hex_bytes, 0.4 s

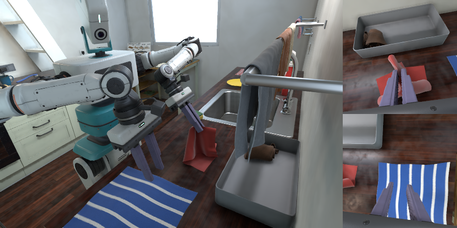R -70 370 416, 20 98 2, -59 14 -79, 33. L 91 406 690, 52 79 -34, -55 0 -84, 9. Base. Camera 1444, -3 44 90, 100 6 0

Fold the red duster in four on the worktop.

800800800800800800BDAA678686F6800800800F18800800800
